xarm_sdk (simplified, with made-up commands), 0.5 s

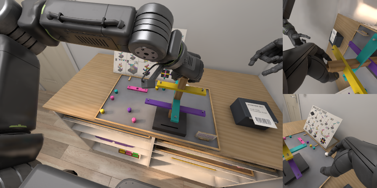R 493 -241 298, -21 45 -87, 90 43 0, 21, tips 13 16 105, 12 63 105, 6 37 62, -9 34 55, -18 33 50. L 429 -35 260, 56 3 -83, -2 100 2, 19, tips 13 -18 105, 13 -61 105, 5 -36 62, -8 -34 55, -18 -33 50. Base. Camera 130 19 494, 65 17 -74, 26 -97 0
right.set_servo_cartesian([493.5, -241.0, 297.7, 179.9, -30.1, 115.3])
right.set_gripper_position(225)
right.move_thumb(13.1, 16.0, 104.9)
right.move_index(12.5, 63.0, 105.1)
right.move_middle(5.7, 36.9, 62.2)
right.move_ring(-8.7, 34.2, 55.2)
right.move_little(-17.8, 33.0, 50.0)
left.set_servo_cartesian([429.0, -35.2, 259.7, 178.9, 34.1, -179.4])
left.set_gripper_position(196)
left.move_thumb(12.9, -17.6, 104.6)
left.move_index(12.9, -61.2, 105.1)
left.move_middle(5.4, -36.4, 62.1)
left.move_ring(-8.0, -33.7, 55.1)
left.move_little(-18.3, -32.6, 49.6)
base.move(0.0, 0.0, 0.0)

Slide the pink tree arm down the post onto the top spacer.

right.set_gripper_position(227)
right.move_thumb(13.2, 16.1, 104.9)
right.move_middle(5.7, 36.5, 61.7)
right.move_ring(-8.7, 34.1, 55.1)
right.move_little(-17.6, 33.1, 50.0)
left.set_servo_cartesian([390.7, -31.6, 269.8, 183.4, 28.5, -177.5])
left.set_gripper_position(201)
left.move_thumb(13.0, -17.4, 104.7)
left.move_index(12.9, -61.0, 105.1)
left.move_middle(5.4, -36.5, 61.6)
left.move_ring(-9.0, -33.7, 55.9)
left.move_little(-18.2, -32.6, 49.7)
base.move(-0.1, -0.2, 0.0)
